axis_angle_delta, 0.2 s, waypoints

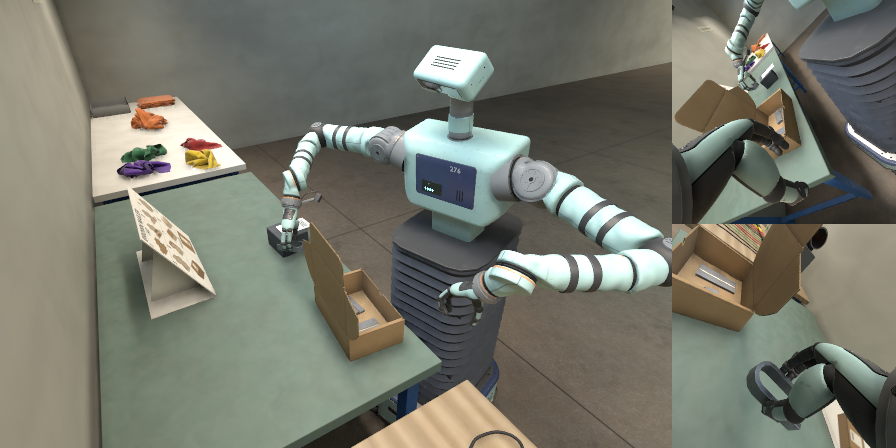R 395 -349 902, 0 0 -100, 89 46 0, 34, tips 12 15 104, 17 62 105, 3 63 105. L 382 228 947, 0 0 -100, 1 100 0, 49, tips 13 -9 104, 17 -70 105, 3 -70 105. Base. Camera 1033 507 1576, -61 -62 -50, -70 72 -4

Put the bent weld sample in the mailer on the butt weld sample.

right position: -2.7 4.3 0.7; rotation: 0.00 0.01 1.00 9.0; gripper: 2.0; thumb: 0.2 2.2 -0.5; index: -0.1 -1.5 -0.4; middle: 0.0 -0.7 -0.2
left position: 0.0 0.0 0.0; rotation: -0.03 -1.00 0.08 0.1; gripper: 4.9; thumb: 0.0 0.0 0.0; middle: 0.0 -0.1 0.0
base: 0.0 0.0 0.0
